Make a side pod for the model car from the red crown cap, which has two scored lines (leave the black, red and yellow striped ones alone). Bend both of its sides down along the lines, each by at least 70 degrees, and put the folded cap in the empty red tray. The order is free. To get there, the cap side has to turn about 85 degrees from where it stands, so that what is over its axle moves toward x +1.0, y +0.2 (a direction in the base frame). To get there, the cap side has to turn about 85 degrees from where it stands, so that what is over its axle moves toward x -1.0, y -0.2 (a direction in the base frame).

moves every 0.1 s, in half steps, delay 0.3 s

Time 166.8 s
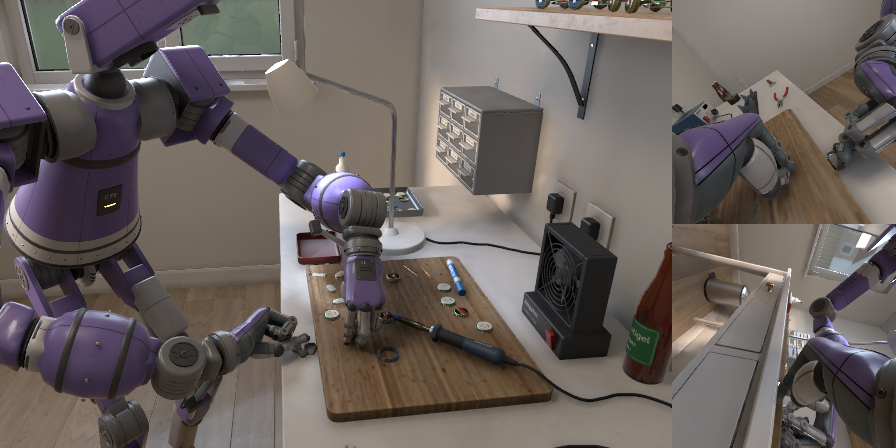C523 R487633436594533512495478597000t509558616i520532617m506547566r490543556e379591398 L507629435491599492489507599000t512461618i522456624m504453622r490458560e485596530

R507516499t505491504i499511506m500500497r500501498 Lt499500500
Rt505487504i500516507m500499498r500501499 Li502495502
R501516498t504488504i500517507m500497500r500499502
R497514501i500514506m500497503r500498505
R495512502m500497504r500498505
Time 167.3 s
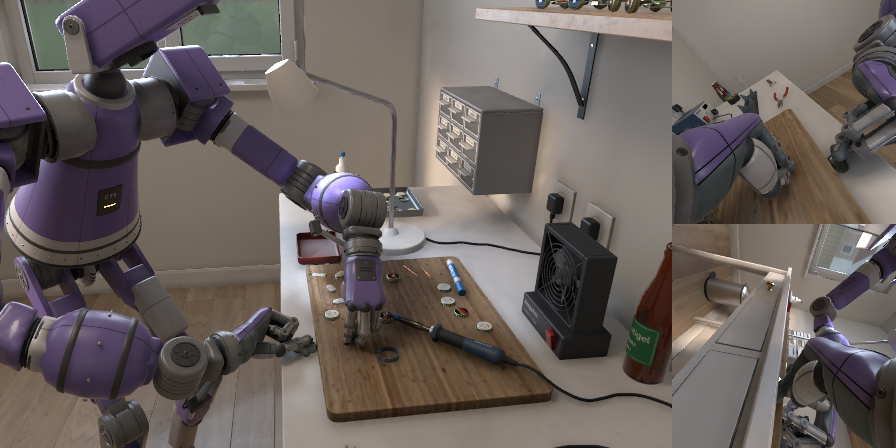C523 R488633436594533512496478597000t509553618i519534619m506548562r490544554e379591398 L507629434491599492489507599000t512461618i522456623m504453621r490458560e485596530

Rt504495502m500499504r500499504
Ri501510504
Rm500500502
hold
Rt503495502r500499501
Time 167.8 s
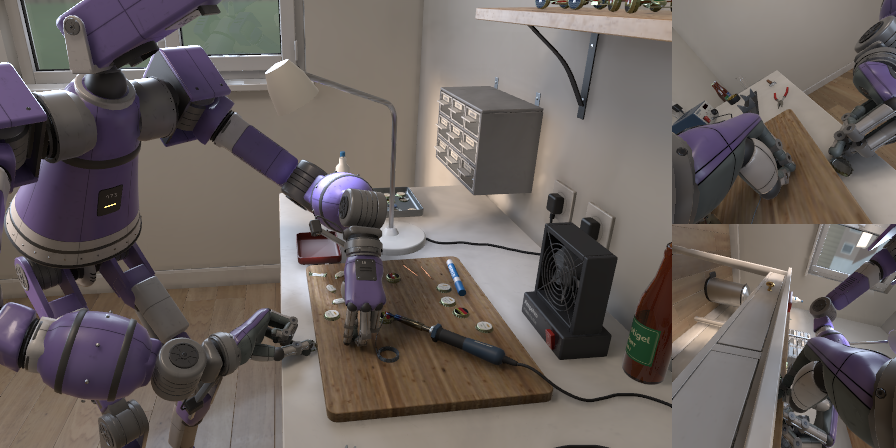C523 R487634436594533512496478597000t509547620i520541622m506544567r490542560e379591398 L507629434491599492488507599000t512461618i522456624m504453622r490458560e485596530

Ri502510504
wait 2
Rt502496501 Li502496502
Rt502496501 Lt500501500
hold
Li501496502
Ri502510504
Lt500500501
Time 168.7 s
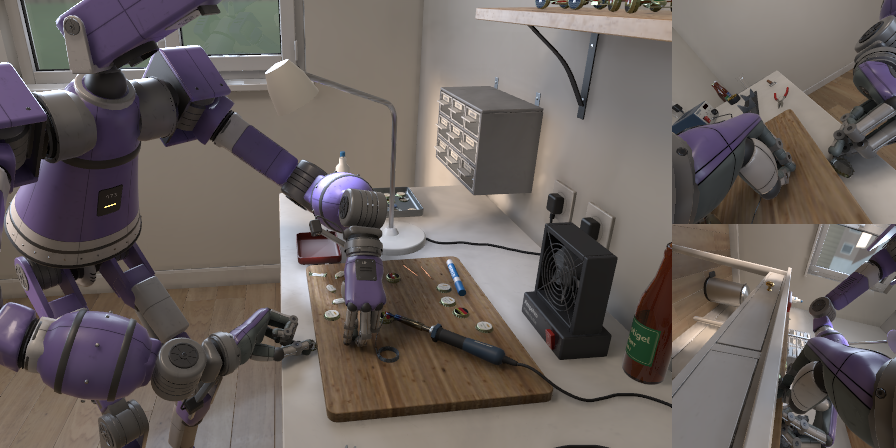C523 R487633435594533512496477597000t509546619i520541622m506544568r490541561e379591398 L507629434491599492488507599000t512461618i523456623m504453622r490458560e485596530

hold
Rt501496501 L491552509
Ri502510504
hold
hold
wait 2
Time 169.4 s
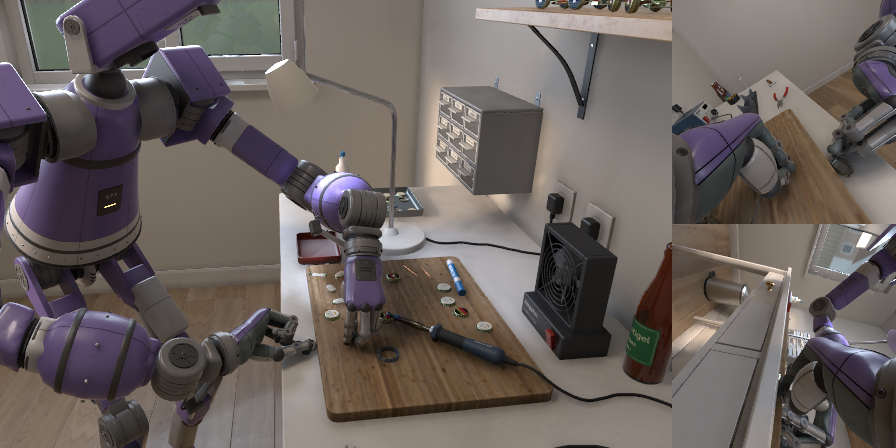C523 R487633435594533512496478597000t509545619i520541622m506544568r490541561e378591398 L507629434491599492489507599000t512461619i522456623m504452622r490458560e485596530

Lm499495504
hold
hold
hold
Lm500495504
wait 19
R491512500 L495550511
R481508498 L497546512
R475504497t502495501i502510503m500500502r500500501 L497544510
R476500500499498502500t501489502i500513504m500500504r500500504 L499542511
R479500501491490500500t501487502i498515502m500500506r500499505
R484500501483480499500t502490502i497515502
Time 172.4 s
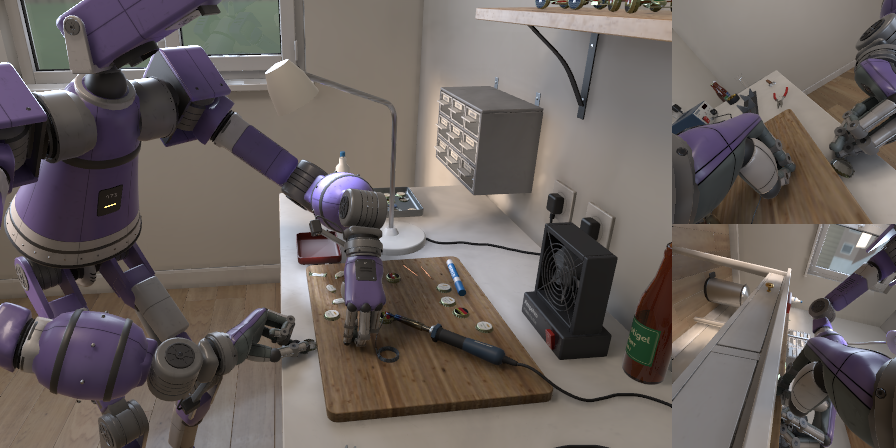C523 R485633435594533512496477597000t509543620i521549625m506544568r490541561e375590396 L507629434491599492489507599000t512462619i522456624m504452622r490458560e485595530

R491502500479472497500t502495501i497510500
R498504499479470497500t502499501i498506499r500500501
R503504499487470498500t502501501i499501498
R504504495496472500500i499499499 Lm499496504
R504504495500484500500i498499499 Lm499496503
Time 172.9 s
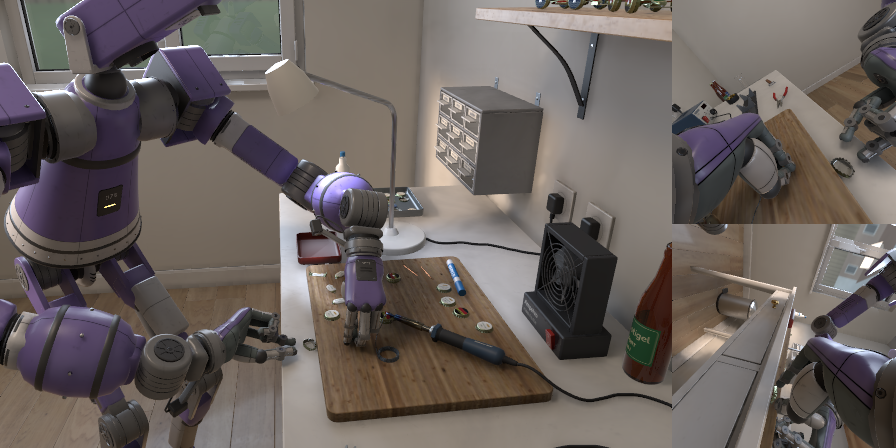C523 R479633436591534524478492597009t512529623i518564628m506544574r490540566e377585394 L507629435491599493489506599000t512461619i522456624m504452622r490458560e485595530

Ri498499499 Lt500499500
Rt501501500
hold
hold
hold
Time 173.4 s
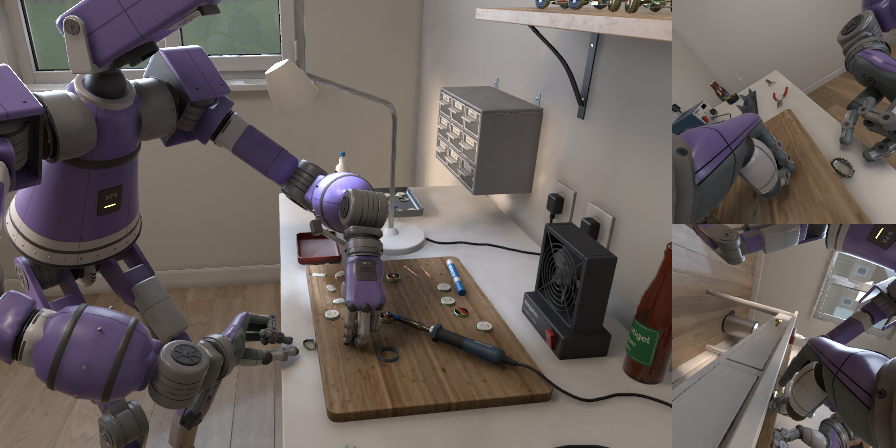C523 R480633436588534535465494594007t514531624i516562625m506544574r490540566e382584395 L507629434490599493489506599000t512461619i522456624m504452622r490458560e485595530

R503504499i499500500
Rt501500501 Li501496501
R504504500
hold
Rt500501500
Lm500497504
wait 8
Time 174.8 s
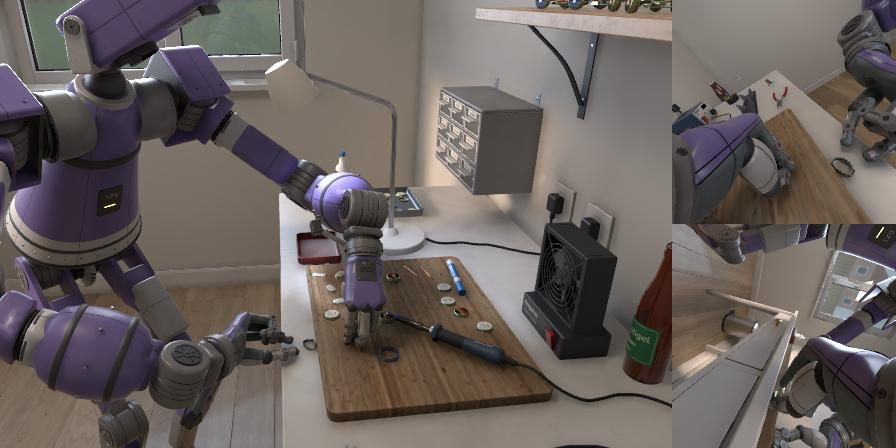C523 R480633436588534535465494594006t515532624i515562626m506544574r490540566e383584395 L507629434491599493489506599000t512461619i522456623m504453621r490458560e485595530

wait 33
R510504498501494498500t500504500i500496500
R514506498501488498500t500505500i500495500 Lm499496504
R516506499501484498500t500505500
R512506499500486500500t501504499i501495499
R511504501500492500500t502515495i503485495m500500498r500500498
R508504502t500503499i500497499m500499500r500500499
R506504501t501510496i502491496m500500498r500500498
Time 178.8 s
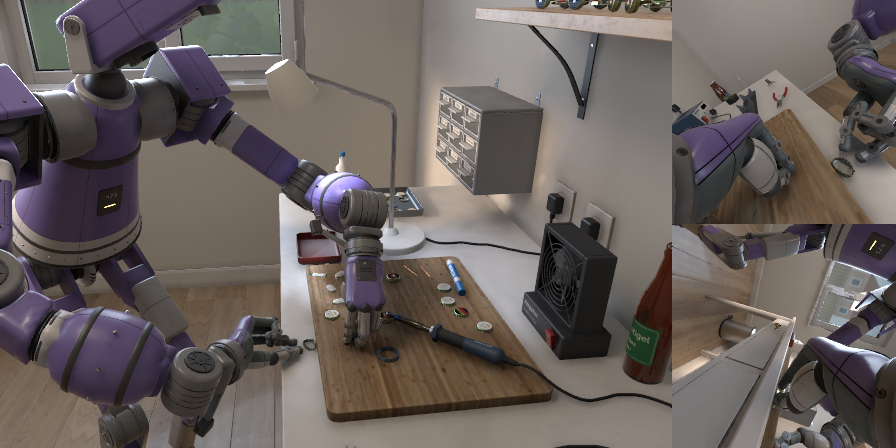C523 R482634436584532544455494589000t515538624i516556625m506544574r490540566e389585398 L507629434491599493489506599000t512462619i522456623m504453621r490458560e485595530

R508504502i501491496m500500497r500500497
R510504503t501504499i501496499m500500497
R512504503t500504499i500495498m500500497r500500497
R510504503t501505499m500500497r500500497
R508504502t500496501i499504501m500500504r500500504
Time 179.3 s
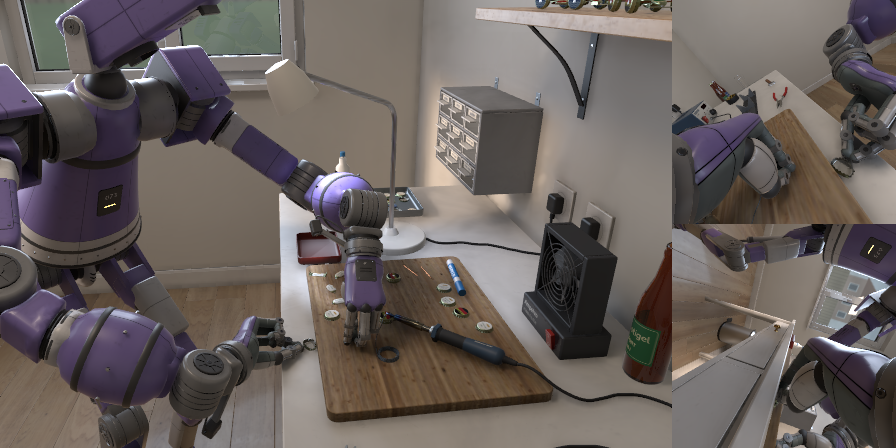C523 R483634437584532544455494589000t515542623i517553624m506544571r490540562e391585399 L507629434491599493489506599000t512462619i522456623m504453621r490458560e485595530

R507504503502508501500t501499500i500499500m500500504r500500504
R505504507502518501500t501504499i501495499m500500501r500501502
R505504509500524500500t501507498i501492497m500500497r500500497
R505504507499524502500t501505499i501494498r500500497
R507504508499524502500t501504499i501495498m500500497r500500497
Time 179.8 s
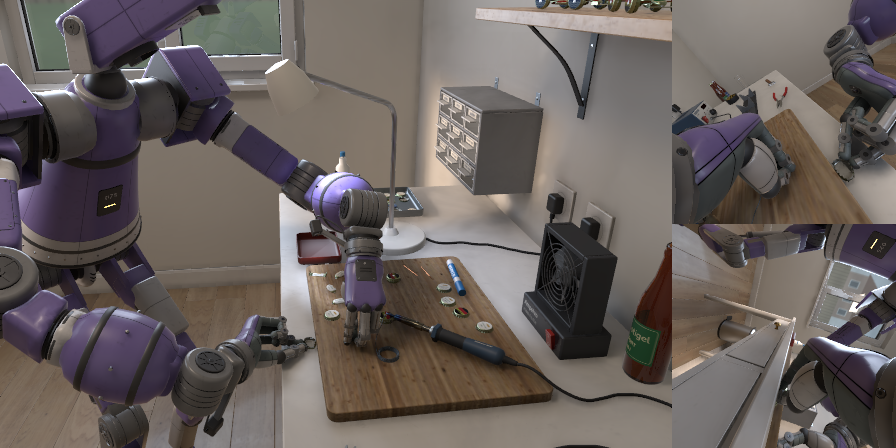C523 R484634438586532540460493592000t515540623i516554625m506544573r490540564e389586398 L507629434491599493489506599000t512462619i522456623m504452621r490458560e485595530

R509504509500524500500t501505498i501495498m500500497r500501498
R509504509500526500500t502506498i501494498m500500497r500501498
R509504509500524500500t502508497i501494498m500500497r500501498
R513504506500514500500t502509497i501493498m500500497r500501498
R517506501t501504499i500498500m500501498 L497542510m500497504
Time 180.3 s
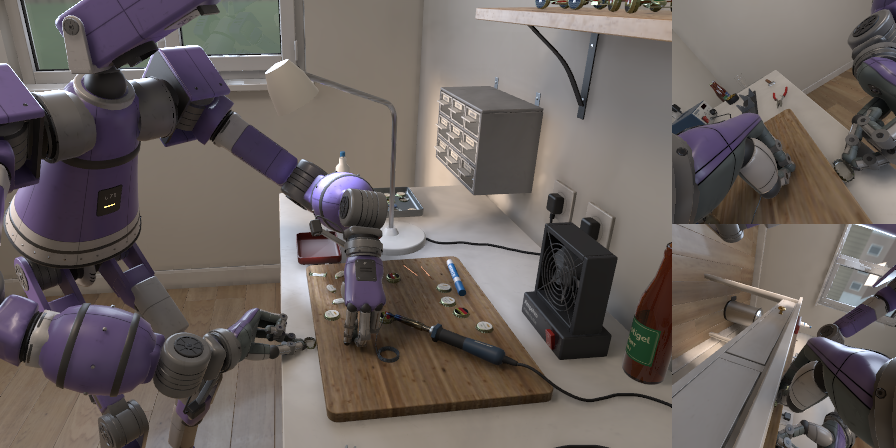C523 R483634439593532520481494598000t514541623i517551624m506544568r490541560e379587396 L507629434491599493489506599000t512462619i522456623m504452621r490458560e485595530

R520506501m500501500
R522506500m500500501r500500501 L497544510m500497503
hold
R522506500t501504499i500501500
Rt501503499i500502500
Rt501502500i499503501m500500501
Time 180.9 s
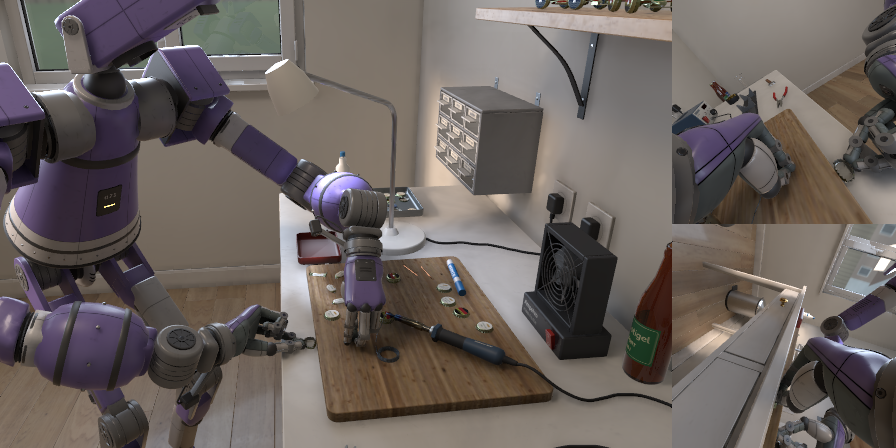C523 R483634440594532515487494599000t514539624i517550624m506544566r490542559e378588396 L507629435491599493489506599000t512462619i522456623m504453622r490458560e485595530

Rt501503499i500502501m500500502r500499501
Rt501506498i500499500
hold
Rm500500499
hold
hold
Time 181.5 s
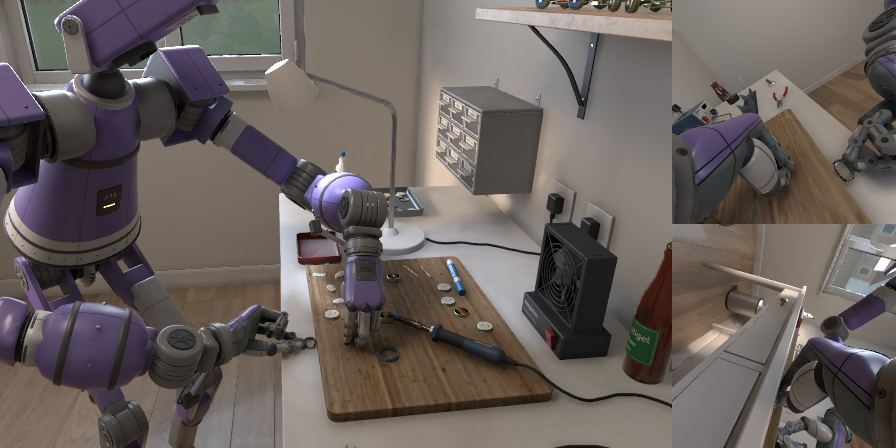C523 R483634440594532515487494599000t514538624i517550623m506544567r490541560e378588396 L507629435491599493489506599000t512462619i522456623m504453622r490458560e485595530

hold
hold
Rm500500501
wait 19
L497544510
hold
hold
hold
hold
hold
hold
hold
hold
hold
hold
hold
hold
hold
hold
hold
hold
hold
Lm500498503
hold
hold
hold
hold
hold
hold
L497544510
hold
hold
Lm500497503
hold
hold
hold
hold
R524504500499502511500e527480495 L496546509
R526504501498502519500e538462489 L496548509
R529502500498502523500e545456490 L494550508
R529504500497500525500 L493552510
R531504499497500525500 L493552510
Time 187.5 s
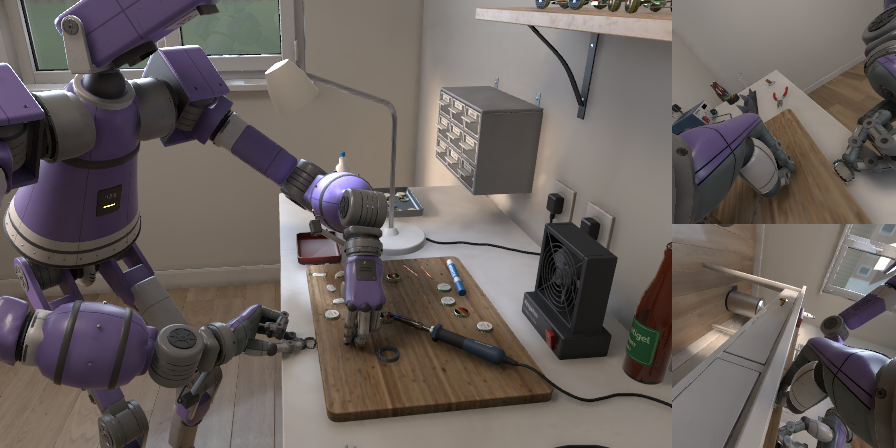C523 R483634440592537514487493599000t514538624i517549623m506544568r490541560e380584394 L507629435491599493489506599000t512462619i522456624m504453622r490458560e485596530

R531504499497500525500
R531506499497502525500
R531506499496502527500
R531508499495500529500
R531510499496500527500r500500501
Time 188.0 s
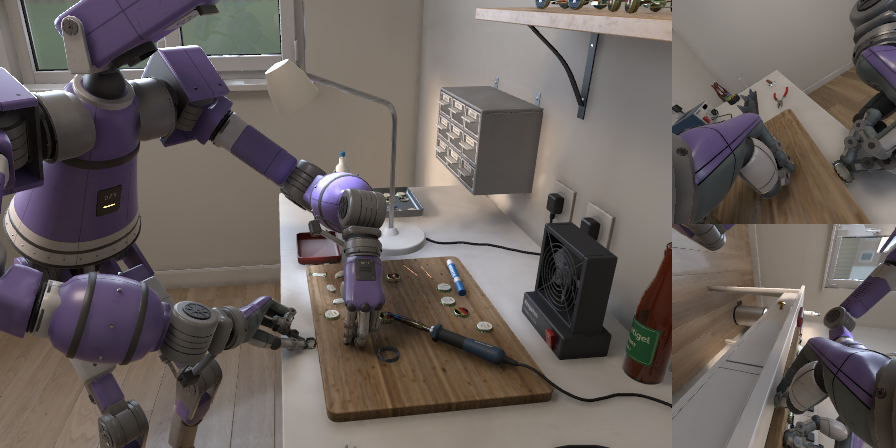C523 R484634441580558513489493599000t514537624i517549623m506544568r490541560e389571392 L507629434492599492489507599000t512462619i522456623m504453622r490458560e485596530

R529512499499502517500
hold
hold
Rm500500501 Lm499496503
Lt500499499
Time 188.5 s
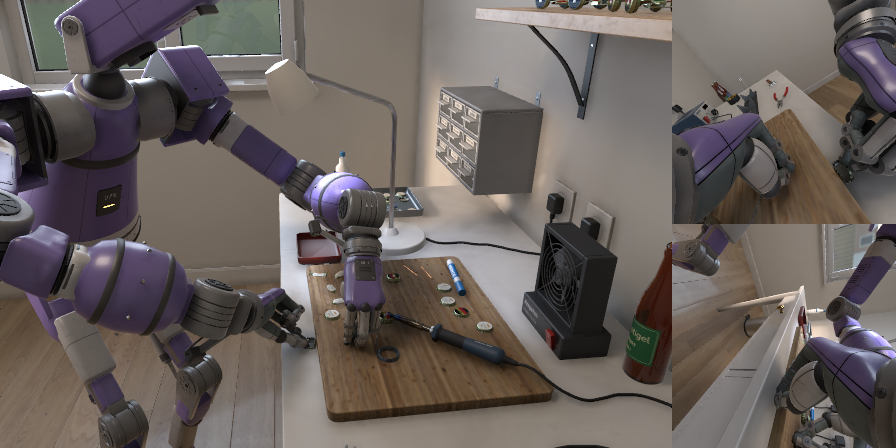C523 R485633441569572512491493599000t515538624i517548623m506544568r490541561e397562393 L507629434492599492489507599000t512462619i522456623m504453622r490458560e485596530

hold
hold
Lt500499500
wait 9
Lt500498500
Lm500497503
hold
hold
R525518499 Lt502485495i500502499m500503500
Lt505471487i498509495m499510495
R528520498 Lt507462480i496514491m499514492r500500498
Lt507464481r500499497
R529520499 Lt507463481
Lt507464480r500499498
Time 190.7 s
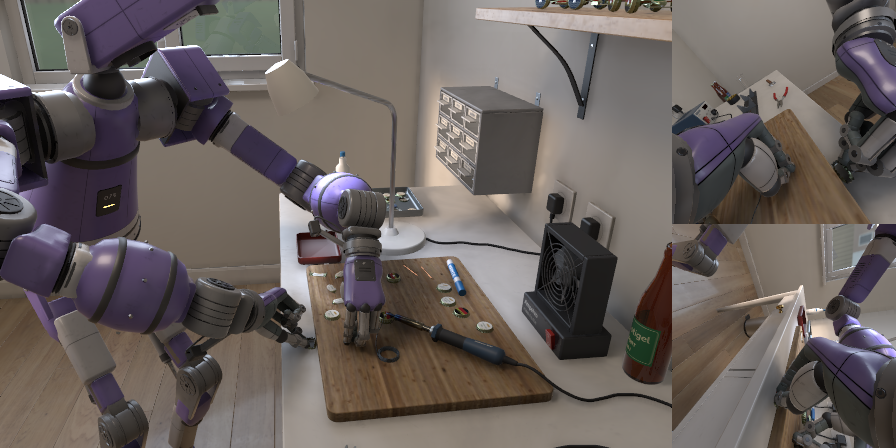C523 R485633441569572512491493599000t515538624i517548622m506544569r490541561e398562393 L506629434492599492489507599000t512459620i520456623m507453621r490458560e485596530

Li496513492m497515492
Lr500500499
Lm497516492
Lt506466481i496512493
R508506497499500502500 L508506497499500502500t507466481
hold
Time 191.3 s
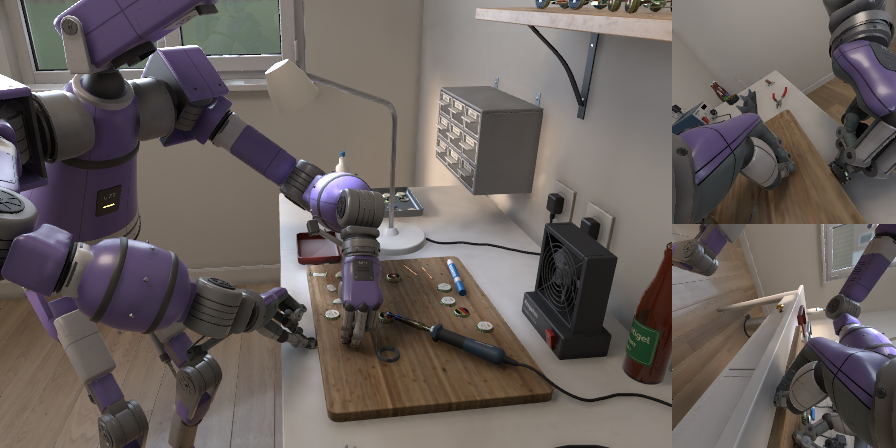C523 R486633441569572512491493599000t515538624i517548622m506544569r490541561e398562394 L506629435492599493489506599000t514455621i522457622m506452622r490457556e485596530

R509506500502500501500t501507498i500499500 Lm498517490
Rt501506498 L499510502502500501500t506468480i495516491
Rt501507498
Rt502508498i501497499m500500499r500500499 Lt506470480i496515492m498517490r500499499
R507504499t502509497i501496498m500500498r500501498 L499512502t504476486i497511495m498513494r500499498
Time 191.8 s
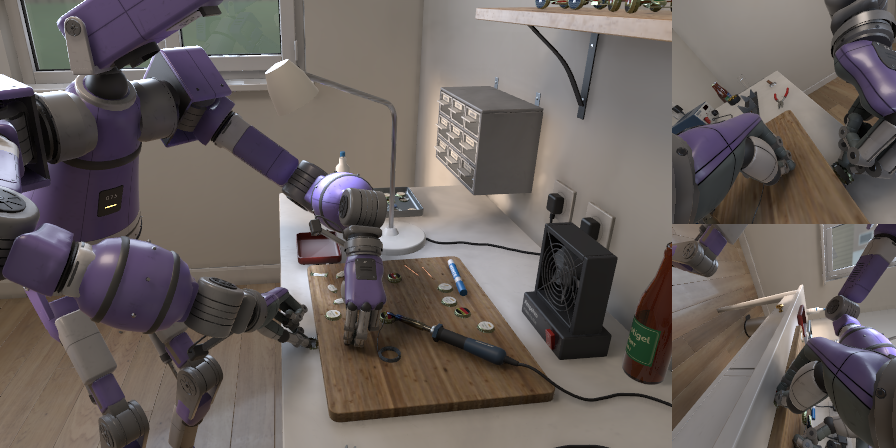C523 R486633440568572512491493599000t514539623i517550623m506544569r490541561e397561393 L507629434492599492489507599000t514452621i523454624m506451623r490457556e485596530

Rt502510497i501495498m500500497 L499516502t502484491i499507497m498509496r500499498
R509504500t501506498i500498499m500500497r500501498 L497524501t501492495i502505498m498505499r500499498
R509504500t501505499i500499500 L497532501t500500498i504503499m499500501r500499498
R511506501m500499500 L496536503t499506501i502496502m502496503r500499500
R513510500m500500501 L494540504t499505501r500501502
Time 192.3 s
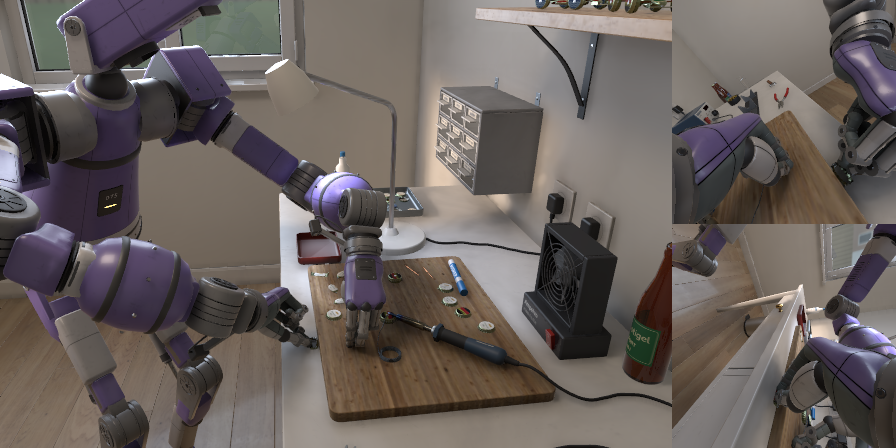C523 R486633441568572512491493599000t515540624i517550623m506544565r490542559e398561394 L507629434492599491489508599000t514452620i524454624m503453623r490456554e484596530

R513516500 L494544504t498504501r500502504
R518518500t501505498i499500500 L492546503m499495504r500502505
R520522501t501503499i500501501 Lt499503500i503494502
R522524500t501502499i500502501m500500501r500499501 Lm499494504
Rt501504499r500499502 L494546504t500503500i503493502r500500501
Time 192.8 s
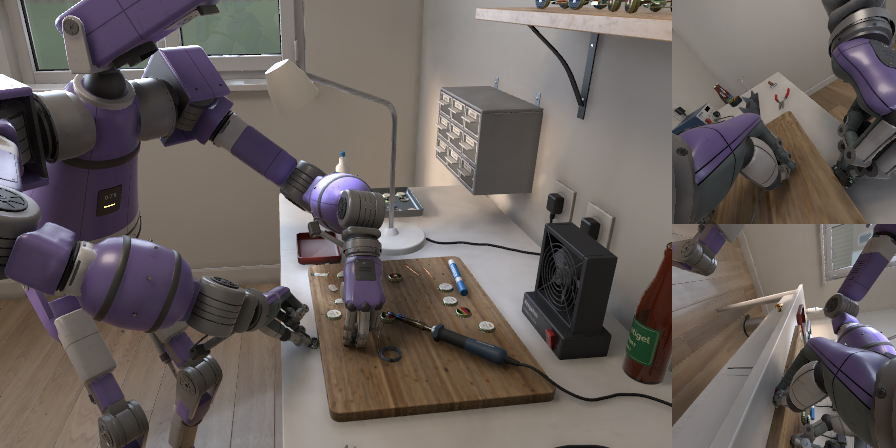C523 R487633441568572512491493599000t514539624i517550624m506544566r490542558e398561394 L507629434493599490489509599000t514456621i523455624m504454622r490458558e484596530

R522524500 Li503493502
Rt501506499i499500500 Lt500504500m499493504
Rt501507498i500499499m500500499r500501499 Li503493503
R522524500 Lm499493505r500501501
R522524500i500499500r500501498
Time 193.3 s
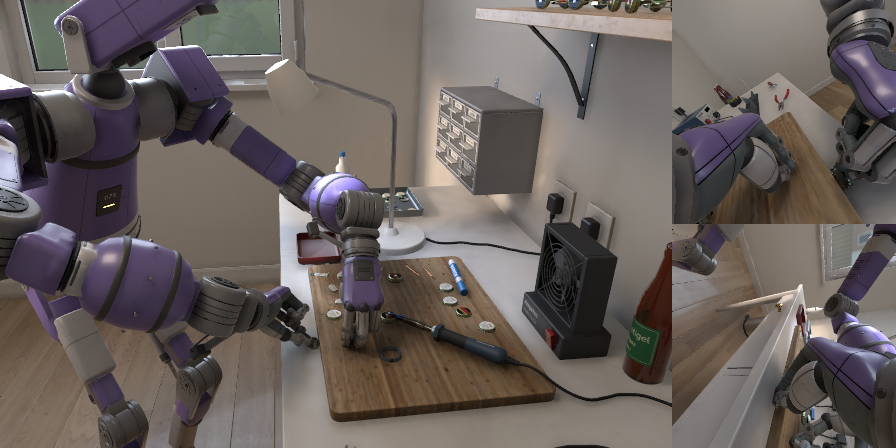C523 R487633441568572512491492599000t514538624i517550624m506544567r490541560e399562394 L507629433493599490489509599000t514457619i524454624m504454622r490458560e484596530

Rr500500499
R522524500m500500501r500499501
R524524500 Li503494502
Rm500500502r500499502
R525526499
hold
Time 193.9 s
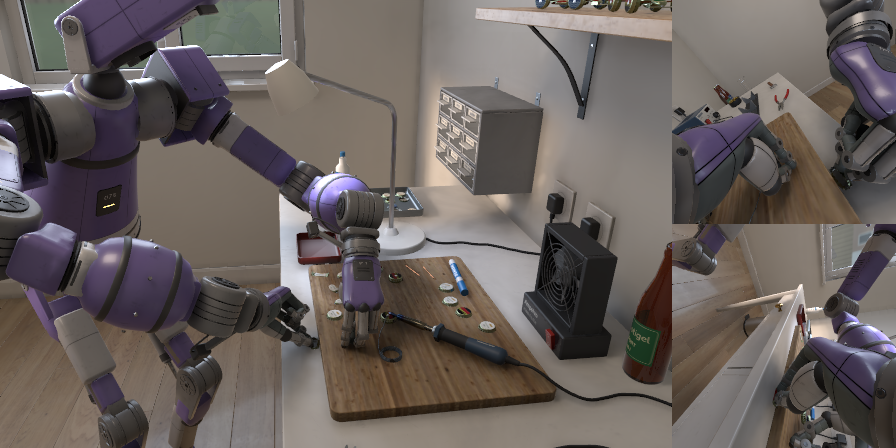C523 R487633441568572512491492599000t514538624i517550624m506544567r490541559e399562394 L506629433493599490489509599000t515459619i525453625m504454623r490459561e484596530

hold
R522524500m500500499r500501499 Li502495502
R518520500 L499546506t499501501
R512514497 L499544506
R510508498m500500499 L501542507i502496501
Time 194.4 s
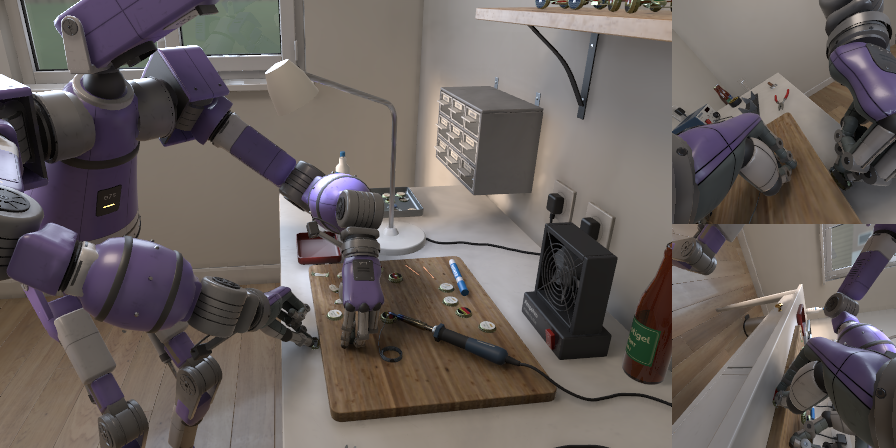C523 R487633441568572512491493599000t514538624i517551624m506544568r490542560e399562394 L506629433493599490489509599000t515459619i525452625m504454623r490459561e484596530

R508504497499500502500r500500499
R510500498499500511500m500500498 L501540507i501496501
R513498500499500521500t501505499
R515500501498500528500t501504499i500499499m500500499 Li501497501
R516502499498500528500t501502500m500500501
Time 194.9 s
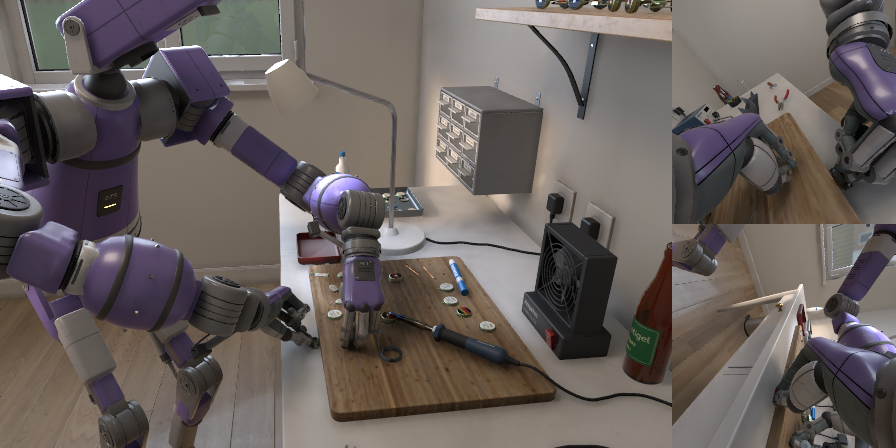C523 R487632441566574511491493599000t515540624i517552624m507544566r490542559e400560394 L506629433492599490489509599000t515459620i525452625m504454622r490459561e484596530

R513508500498500519500i500501500r500500501 Lm499493504
R512512499t500503499i500499500m500500502
R512518499t500505498i500497499m500500501
R513522500m500500499r500500499 Li500498501
R513526500m500500498
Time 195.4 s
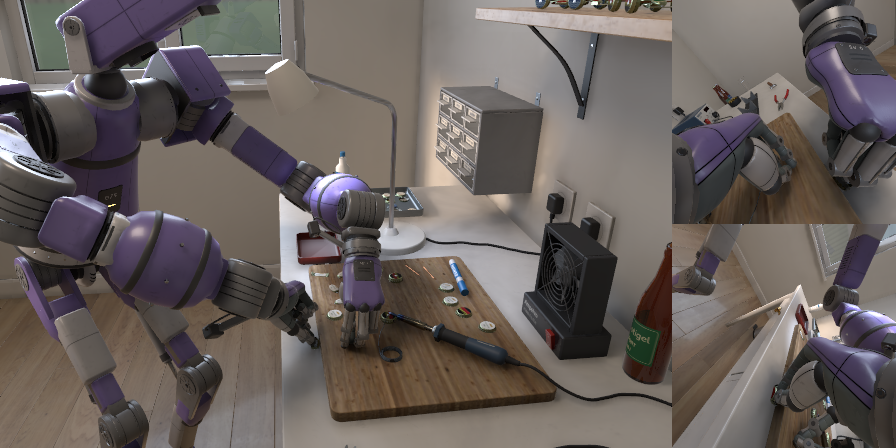C523 R488632441552585510492493599000t515540624i517553624m507544567r490542559e408553399 L506629433492599490489509599000t515459620i525452625m504454623r490459561e484596530

R515528501
Lt498500501m499494504
R516530499m500500501r500500501 Li500499501
Rm500500502
Rr500499502
Rm500499502
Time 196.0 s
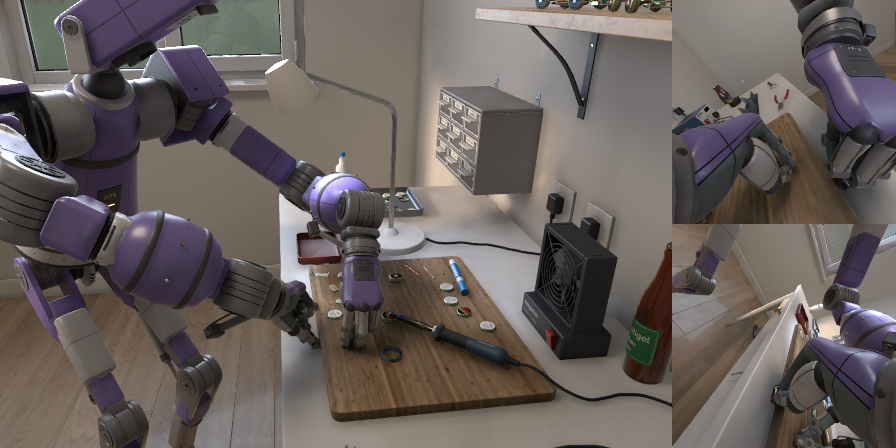C523 R489632441552585510492493599000t515539624i517552624m507544565r490542558e408554399 L506629433492599490489509599000t514459620i525452625m504453623r490459561e484596530

Lt500493498i499502499m500498502
Rr500500501 Lt502478491i497509496m499506498
R518530500 Lt505465481i495516492m499513493r500499498
R520530501 Lt506466480i494515491m500512493
Lt506470482m500512493r500499497
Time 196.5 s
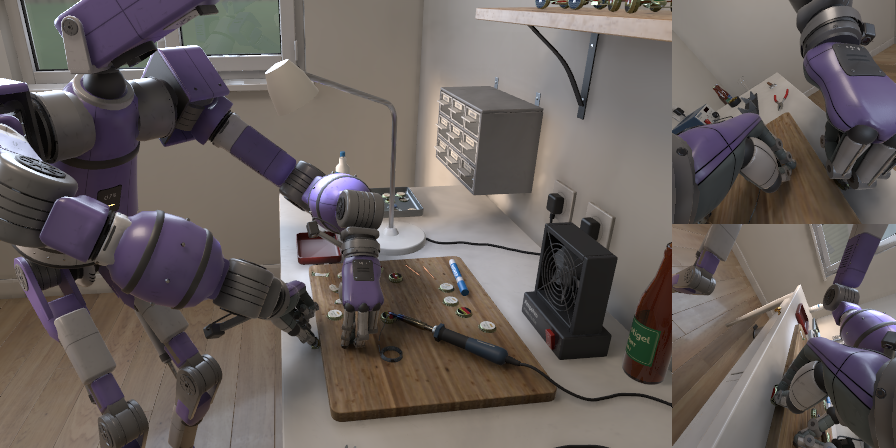C523 R489632441552585510492493599000t515539624i517552624m507543568r490541561e408554399 L506629433493599490489509599000t514455620i524454624m503454622r490459561e484596530

R522530500 Lt505470481i495517490m497514491
Lm497514491r500499498
Lr500499498
Lt504471482m497515491
R508506497 L508506497500500500500t505471482
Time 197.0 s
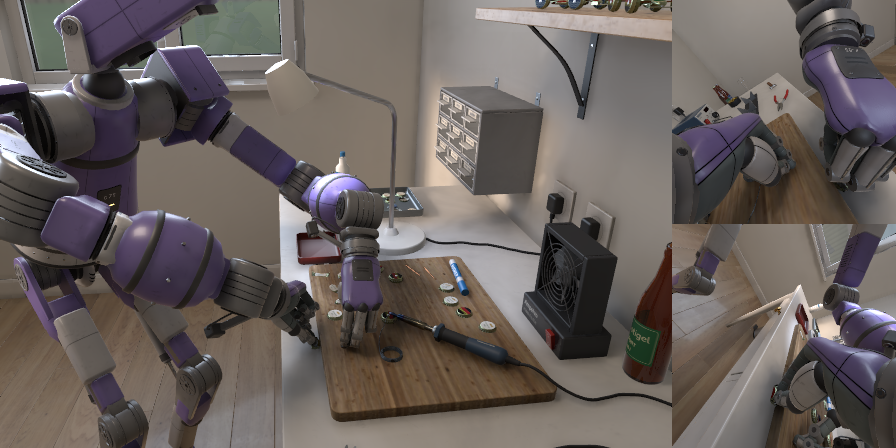C523 R489632441552585510492493599000t515539624i517552624m507543568r490541561e409554400 L506629433492599490489509599000t516450620i524452624m506453622r490457557e484596530

Lt504472481i495517491
R509506500502500501500m500500501 Li495516491
R504508500 L499508502502500501500i496516492m497514492
Lt503473480
Lt502474481i498516493m496513493
R503504499 L502504501t501481486i500512495m497510495r500499498
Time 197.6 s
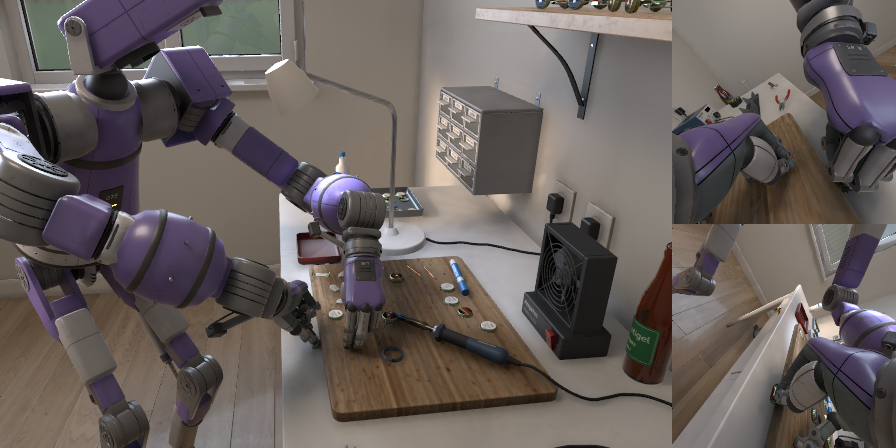C523 R489632441552585510492493599000t515540623i517553624m507543569r490541561e409553399 L507629433493599489489510599000t515450620i523452625m506453623r490457556e484596530

R500500500 L502500501t499487491i502510497m495504499
R496498498499500493500t500501500i500500499r500500501 L503492499t497494495i503505498m495500501r500499498
R492498498500498482500t500490501i499510501m500500502r500499503 L502480501t496504499i500496501m496495504r500499498
R486500498501496474500t500481501i498519501r500499505 L502472501t497510502i501494502m500494504r500499500
R483504499500496471500t500480501i498520502m500500502 L503470499t498510503r500501503
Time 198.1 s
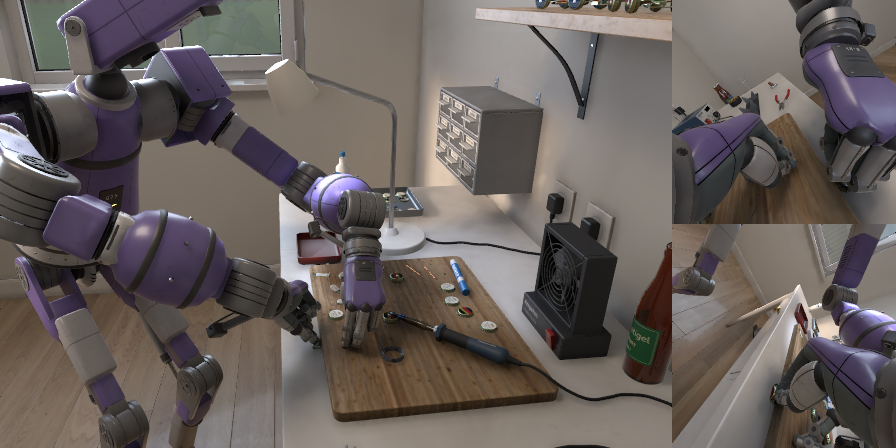C523 R489631441553584510492493599000t515541623i517553624m507543569r490541561e408553399 L507628433492599490489509599000t515450617i526453624m503454623r490456554e484596530

R483508499499498469500m500500502 L503476499r500502505
R486508498499498469500m499500502 L500482500t499508503i499499500m501498501r500503508
R486510498500496467500m499500502 L500488500t500507503i499500500m502499500r500503510
R486512498500496467500m500500502 Lt501505503i499500500
R487514498499496471500 L500500500i499501500m501501499r500500504
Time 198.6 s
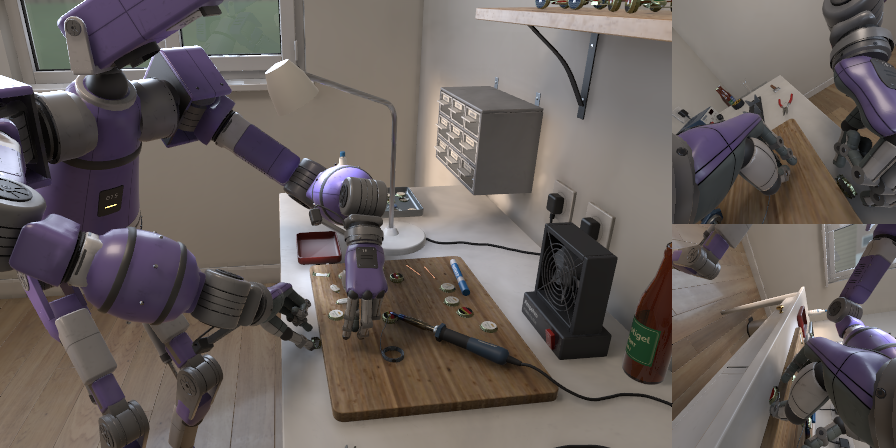C523 R487631440571569511488496599023t515520625i515574626m507543572r490540566e395562392 L508622433492599490488509599000t512459620i527447626m503448627r490458557e486594529

R489514499498496472500 Lt502500501m501501499
R494510499500498478500 Lt501499501i499501500
R496508498501500485500 Lt501498501i499501500
R498504499500500491500
Lt501497500
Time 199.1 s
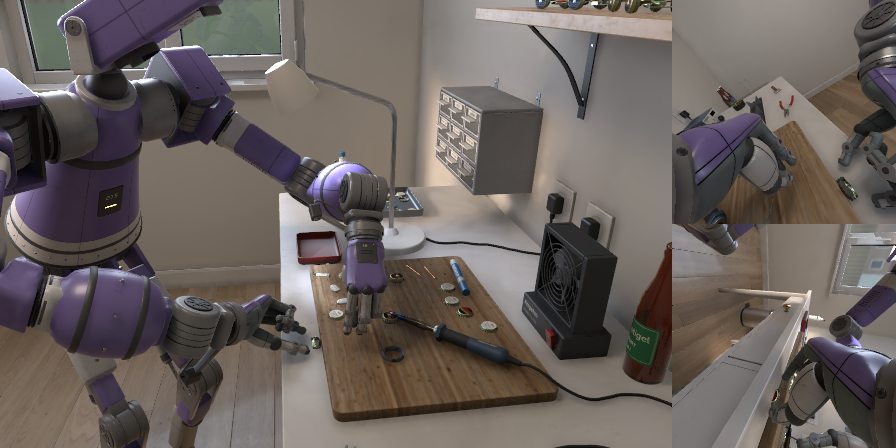C523 R484633440588546514484501599025t515519625i515574626m507543574r490540566e384576392 L507621433492599490489509599002t514465623i525448626m505448626r490460566e486593529

Lt501495500i499501499m501501499
R500502500
hold
Lt500500501i501494502m500501499
Lt500513503i502482504m499508490
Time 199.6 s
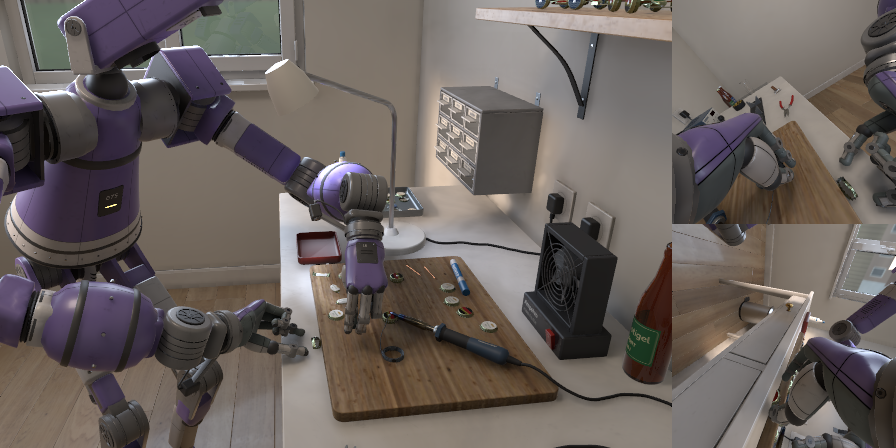C523 R484634440589542514484502599025t515519625i515574626m507543574r490540566e382579392 L507621433492599490489509599000t515461624i523451625m506449626r490460566e486593529

Lt500530503i501461504m498513471
Lt501538500i493453499m499508457
Lt501538496i492460496m501499462
Lt501525495
Li496490497
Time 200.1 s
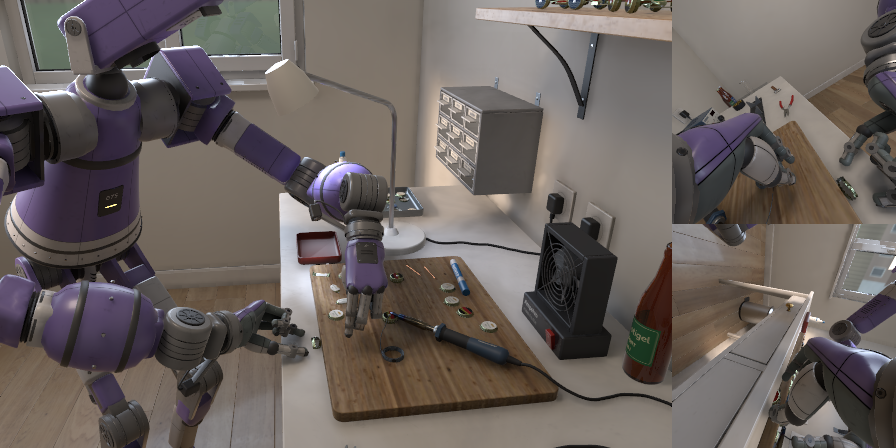C523 R484634440589543514484502599025t515519625i515574626m507543574r490540566e382579392 L507621433492599490489509599031t515487628i523418629m504462596r490460566e486593529

Lm500498498
Lm500499499
hold
hold
hold
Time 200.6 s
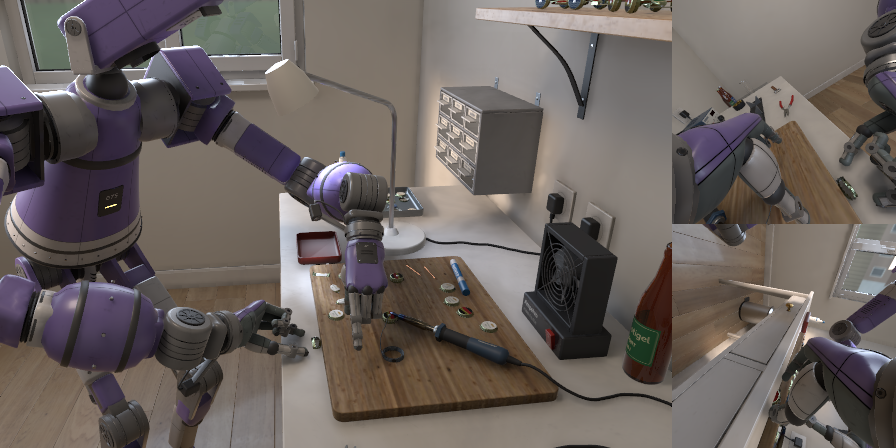C523 R484634440589543514484502599025t515519625i515574626m507543574r490540566e382579392 L507621433492599490489509599070t515512623i515395624m506457575r490460566e486593529

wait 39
R506500501500498500500 Lt500491502i500509502
R513500502500496500500 L497500501499500502500t500490502i500510502
R517500501500494500500
R518500504500494500500 L496500503501500503500t500495500i500505500
R516500503 L494500504502500505500i500504500
R514500502 L494500504501500507500t499497500i500503500
R511500501 L493500505499500506500t499496500i500504500
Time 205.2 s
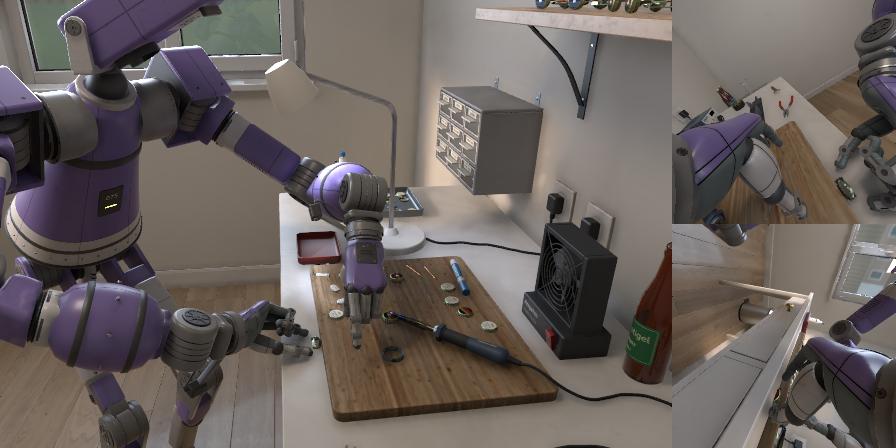C523 R487634440589543517480502598025t515519625i515574626m507543574r490540566e386579394 L507621433491599490488509599056t516502625i515405626m506456574r490460566e486594529

R506500501t500504500i500495500 L491500505499500506500t500496500i500504500
R504500502t500506500i500493500 L490500506501498507500t500496500
Ri500493500 L490502506503498508500t500497500i500504500
R502500501t500505500i501493500 L489504508503500508500t500496500i500504500
Rt500505500i501493500 L488506507500500509500i500504500
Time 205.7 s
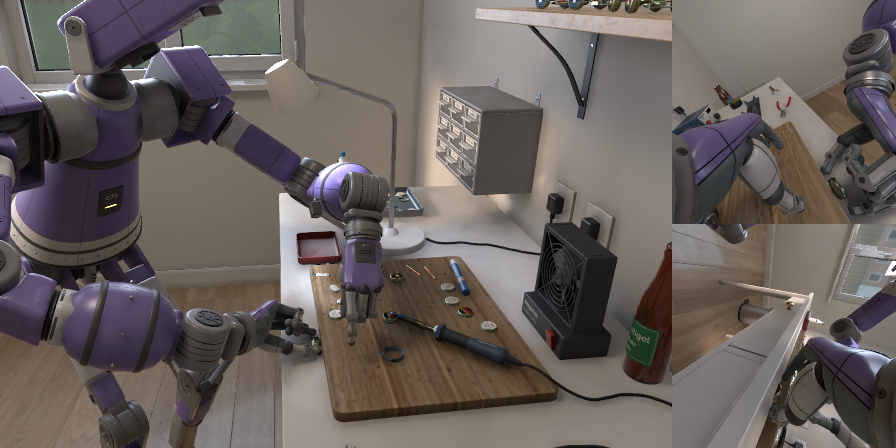C523 R489634441589543517480502598022t515520625i515572626m507543574r490540566e388579394 L505621434485598490488508599048t515497625i515411626m506456574r490460566e486594530

Rt499501499i500497499 L488506507500498509500t500497500i500504500
Rt501514496i502486495m500500499r500500499 L488506507502498510500t500497500i500504500
Rt502527491i504474489m500500497r500500497 L488508507502500510500t500497500i500504500
Rt502528491i504474490 L488510507502500510500t500497500i500504500
R498504499t504523492i504478491m500500497r500500497 L488510507502498510500t500497500i500505500
